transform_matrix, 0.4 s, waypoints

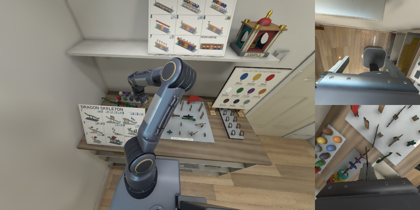R 118 -575 185, -7 -7 -100, -72 69 0, 3. L 409 176 323, 0 0 -100, 0 -100 0, 110. Base. Head -86 49. Camera -23 -78 761, 5 -65 -76, -100 -7 0
right matrix: -0.691 -0.719 -0.070 0.118 -0.716 0.695 -0.071 -0.575 0.100 0.002 -0.995 0.185; gripper: 0.003
left matrix: 1.000 0.000 -0.001 0.409 0.000 -1.000 0.001 0.176 -0.001 -0.001 -1.000 0.323; gripper: 0.110
base: 0.000 0.000 0.000
head: -1.499 0.864

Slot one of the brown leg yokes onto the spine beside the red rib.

right matrix: -0.397 -0.918 -0.015 0.261 -0.911 0.396 -0.118 -0.604 0.114 -0.034 -0.993 0.203; gripper: 0.000
head: -1.497 0.863
